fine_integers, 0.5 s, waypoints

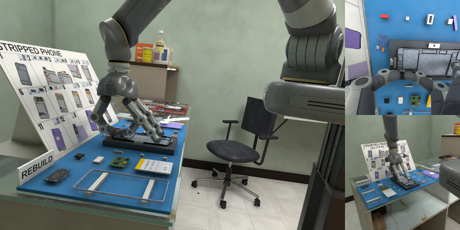R 543 240 39, -3 -1 -100, -96 -26 4, 8, tips 0 -17 158, 30 120 160, 0 14 160, -30 121 161. Base. Camera 192 749 240, 34 -92 -21, -93 -37 10
54339,24019,3871,24706,-18922,-322,769,0,-1714,15806,3034,12016,16015,0,1385,15998,-3034,12067,16056,0,0,0

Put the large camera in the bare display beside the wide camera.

54339,24019,3671,24748,-18857,-306,1118,0,-2008,15816,3034,11982,16042,0,1588,16000,-3034,12175,15943,5,0,-2
